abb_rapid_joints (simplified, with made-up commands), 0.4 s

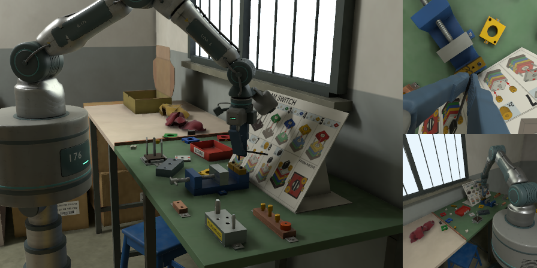R joints -11 53 81 5 46 13, 670 141 108, 0 6 -100, 9 99 6, 4. Torso joints 246. Base. Camera 1056 -1119 509, -37 90 -25, 92 38 1
MoveAbsJ [-11.2,52.7,80.6,4.5,45.7,13.4], v10, fine, tool0;
g_MoveTo 4.0;
Set_torso [245.9];
Set_base [0.0,0.0,0.0];

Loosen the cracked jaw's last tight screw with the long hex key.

MoveAbsJ [-13.0,51.2,83.4,4.3,43.9,24.8], v60, fine, tool0;
g_MoveTo 0.4;
